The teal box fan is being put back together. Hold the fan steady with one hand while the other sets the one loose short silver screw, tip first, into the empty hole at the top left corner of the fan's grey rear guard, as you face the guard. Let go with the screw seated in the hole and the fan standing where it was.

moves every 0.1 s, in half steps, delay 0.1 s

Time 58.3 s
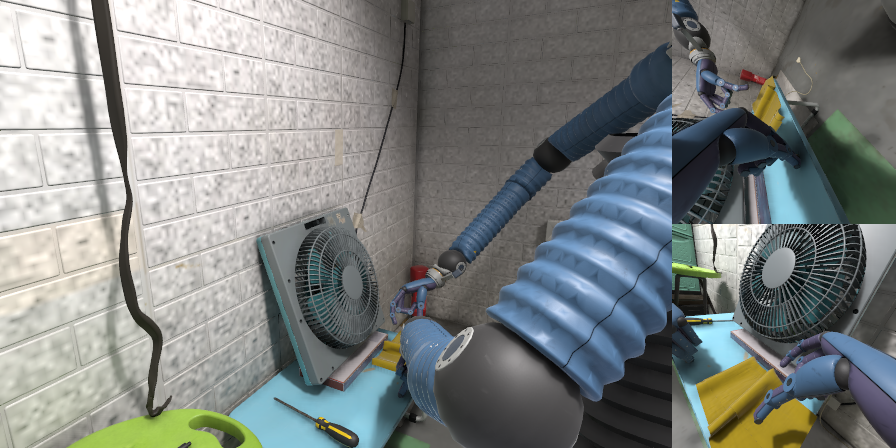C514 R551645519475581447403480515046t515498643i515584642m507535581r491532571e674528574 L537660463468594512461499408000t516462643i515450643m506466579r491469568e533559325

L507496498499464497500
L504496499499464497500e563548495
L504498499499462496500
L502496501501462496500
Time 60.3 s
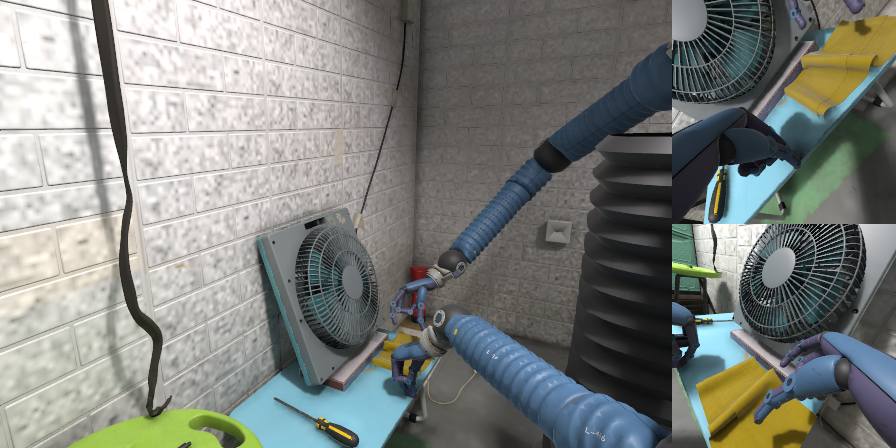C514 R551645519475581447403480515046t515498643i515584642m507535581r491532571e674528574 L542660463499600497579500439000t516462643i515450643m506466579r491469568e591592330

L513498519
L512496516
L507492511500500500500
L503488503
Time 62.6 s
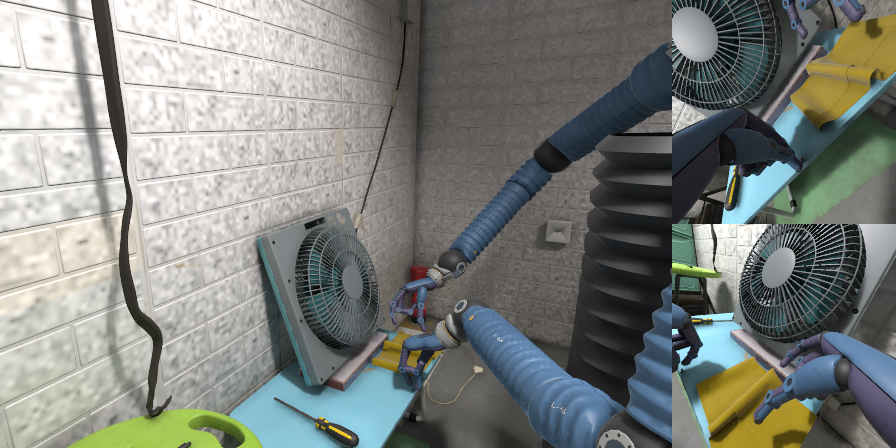C514 R551645519475581447403480515046t515498643i515584642m507535581r491532571e674528574 L545658467480598492584513447000t516468644i515446642m506467581r491469570e581590335

L507502504492488531500
L508502507492488531500
L509502505491490533500e516508541
L507502504492490531500e505504542
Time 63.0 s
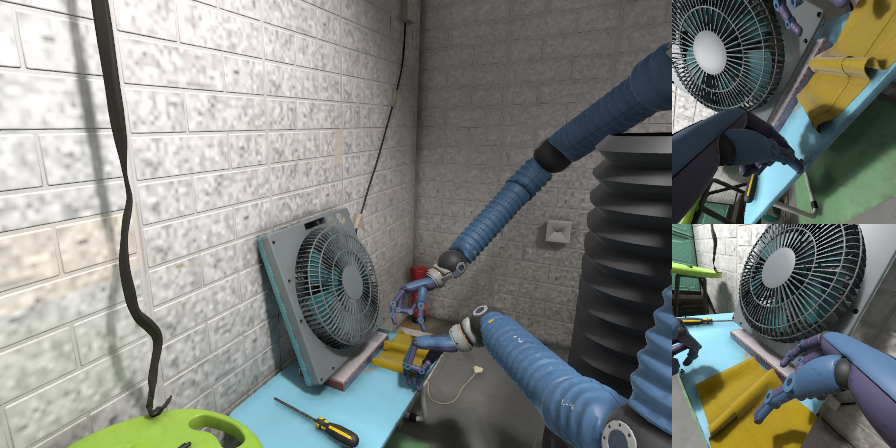C514 R551645519475581447403480515046t515498643i515584642m507535581r491532571e674528574 L546658468459590484583530453000t517470644i516445642m506467581r491469570e587593343

L505502504493492527500e495502542
L505500504493494521500
L502500501496496511500
hold
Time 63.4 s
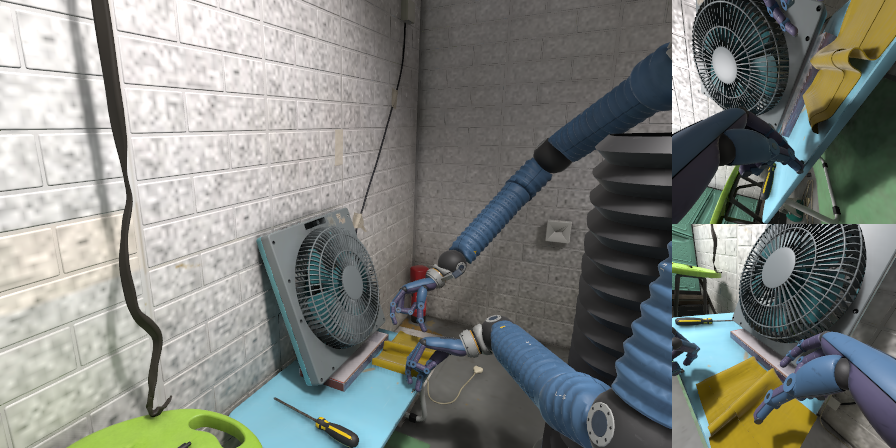C514 R551645519475581447403480515046t515498643i515584642m507535581r491532571e674528574 L546658469443579477578544456000t517470644i516445642m506467581r491469570e588594350

hold
hold
L499494497499504489500t498503499
L495490496498506480500m499498500
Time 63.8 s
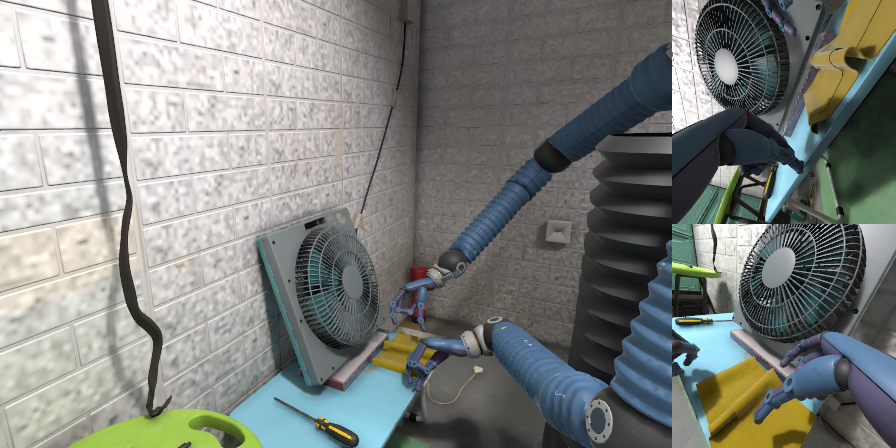C514 R551645519475581447403480515046t515498643i515584642m507535581r491532571e674528574 L546658469443578476578544456000t517470644i516445642m506467581r491469570e588594351

L492490493498508474500
L493492496497510470500e474492475
L491492495498512468500t499504500m500499500e471490478
L490492497498512468500e475490481
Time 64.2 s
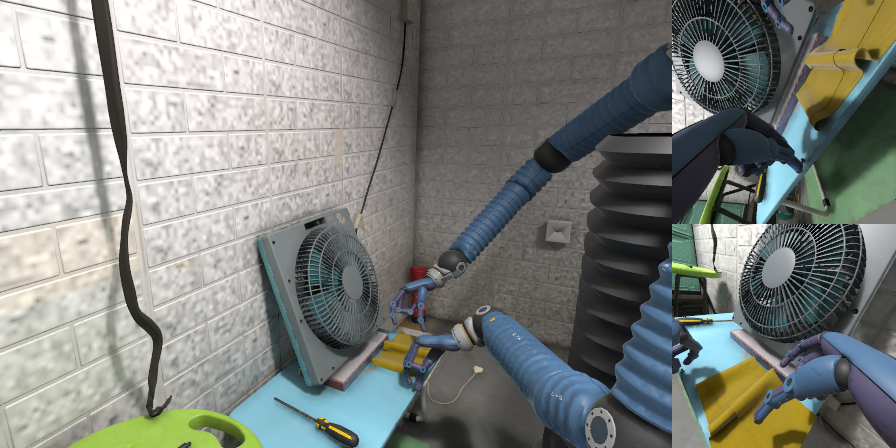C514 R551645519475581447403480515046t515498643i515584642m507535581r491532571e674528574 L545658468458588478582527450000t516469644i516445642m505466581r491469570e585593346

L491494495497512470500e476490482
L493494496499510470500e475490486
L493494496498510472500
L493496496499508477500
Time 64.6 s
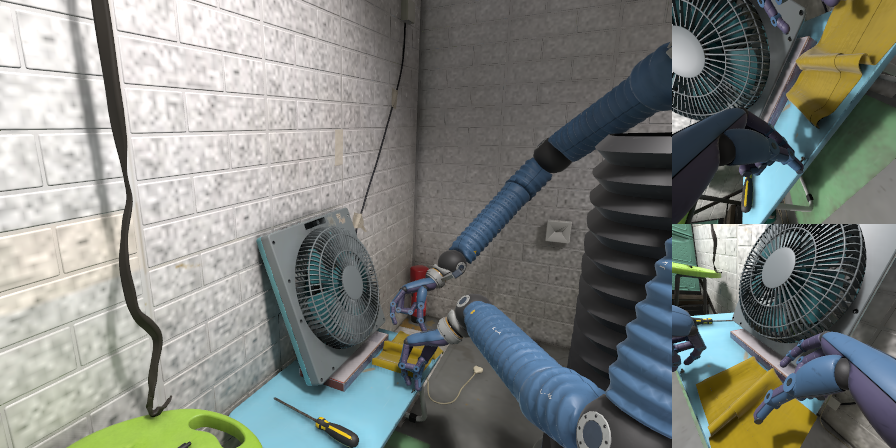C514 R551645519475581447403480515046t515498643i515584642m507535581r491532571e674528574 L545657467476595479582507443000t516470644i516445642m506466581r491469570e579590342

L497496497500504485500
hold
L500496500500500500500
hold
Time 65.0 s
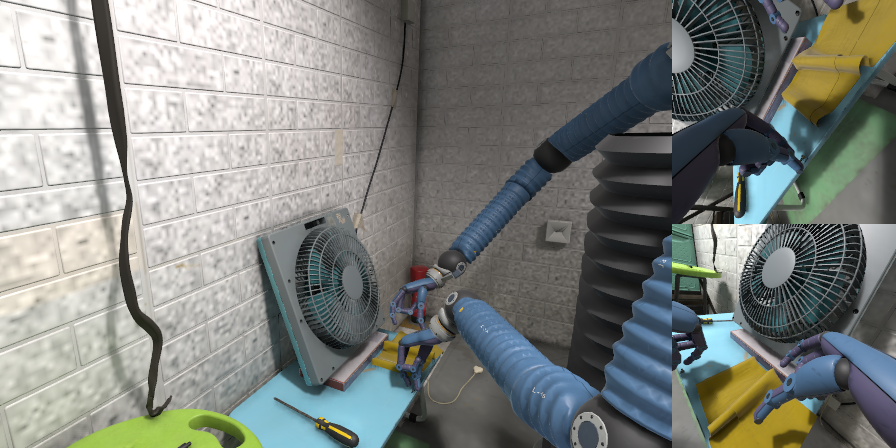C514 R551645519475581447403480515046t515498643i515584642m507535581r491532571e674528574 L544657467484597479580500440000t516470644i516445642m506466581r491469570e576589341

Lt498499500
Lt498495499i499504500
hold
Lt499495499i500504500
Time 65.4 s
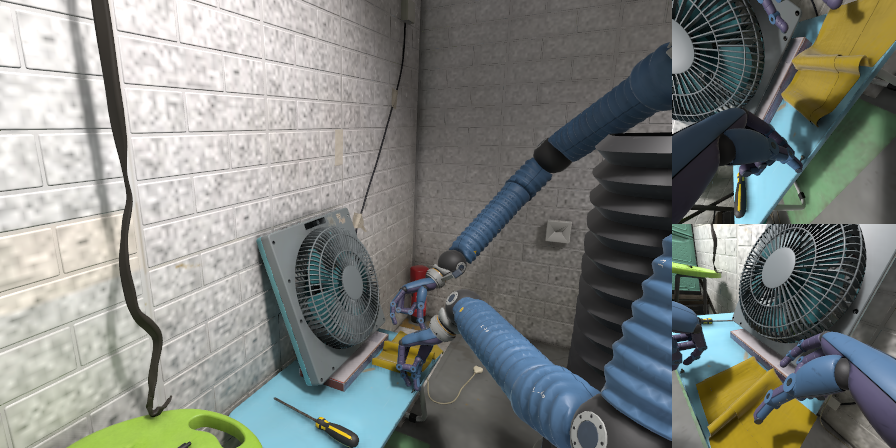C514 R551645519475581447403480515046t515498643i515584642m507535581r491532571e674528574 L544657467484596479580500440000t516466644i515446642m506466581r491469570e577589341

Li500505500
Lt499498500i500505500
Li501505500
Lt499498500i501502499
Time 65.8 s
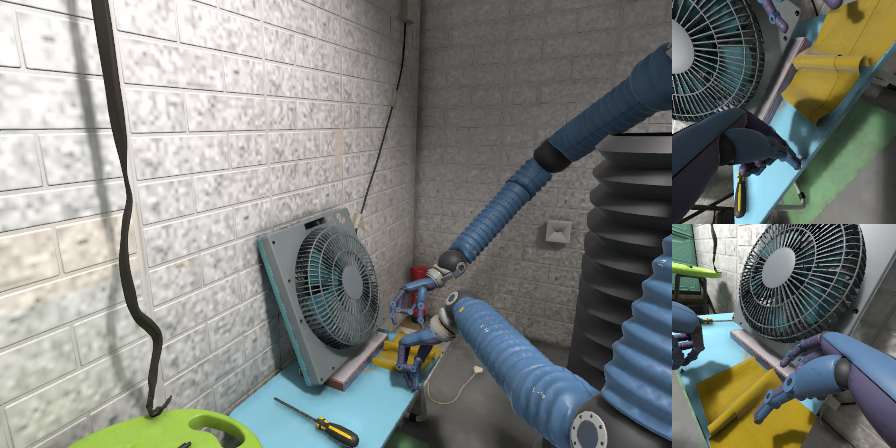C514 R551645519475581447403480515046t515498643i515584642m507535581r491532571e674528574 L544657467484596479580500440000t516464643i515450643m506466581r491469570e577589341

Lm499500499r500500499
Lm500500498
Lm500500498r500500498
hold
L499502497
L499506497
L499508497
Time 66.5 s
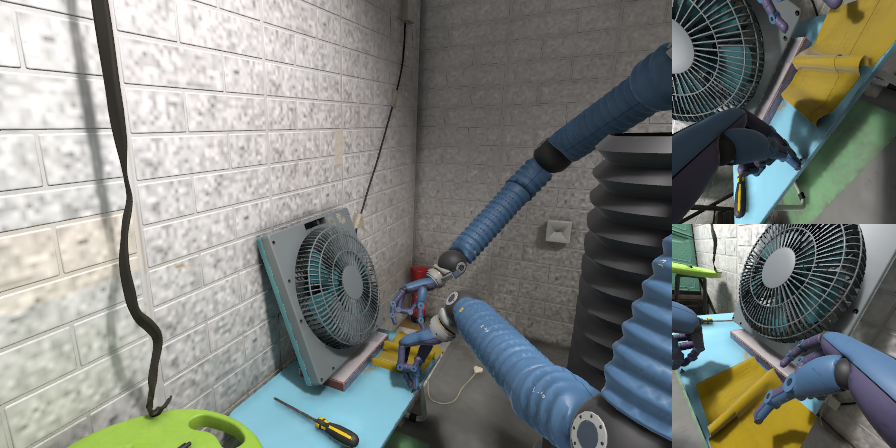C514 R551645519475581447403480515046t515498643i515584642m507535581r491532571e674528574 L544658467484596479580500440000t516464644i516451642m505465580r491469568e577589341

L501508498500502500500
L504504501500508500500
L506500502500516500500
L506496502500516500500m499500498
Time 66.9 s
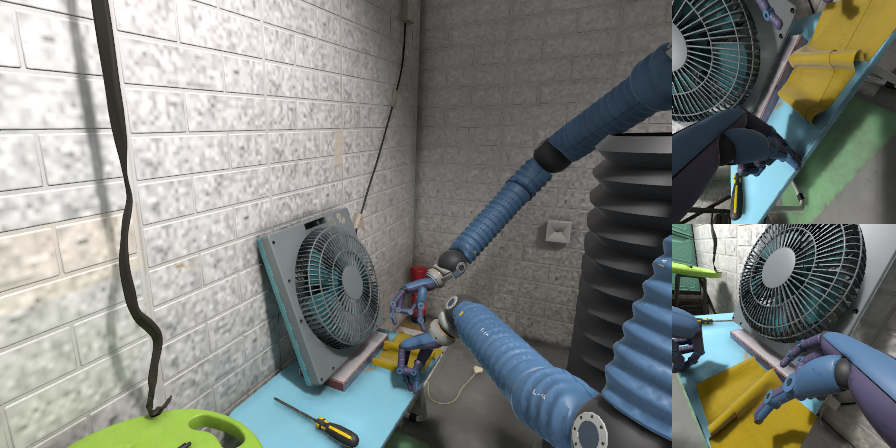C514 R551645519475581447403480515046t515498643i515584642m507535581r491532571e674528574 L545660467484596479579500438000t516464644i516451642m505465580r491469568e576589341

L508496502500514500500m500500498
L511496506500510500500
L510498503
L507498504
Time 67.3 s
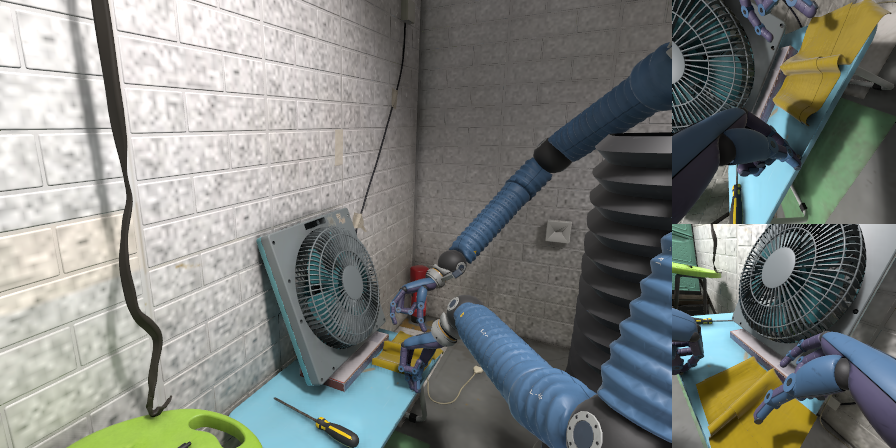C514 R551645519475581447403480515046t515498643i515584642m507535581r491532571e674528574 L546660468481596480572500430000t516464644i516451642m505465579r491469568e574588339

L506496506503494499500m501501499
L504496508503488499500i499502499
L504498506500484500500e514508523
L504498506500484500500
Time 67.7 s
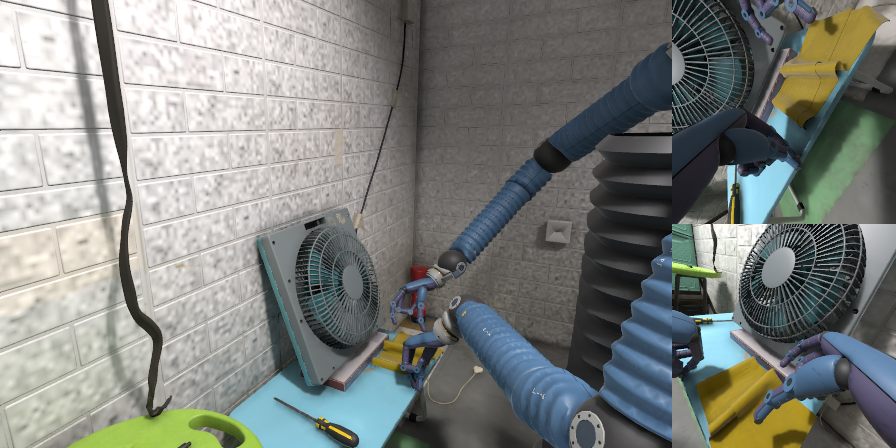C514 R551645519475581447403480515046t515498643i515584642m507535581r491532571e674528574 L547660469483597481574500433000t516464644i516451642m506465579r491469568e576589341

L504496506500488500500
L503490505
L500486500
L498486499
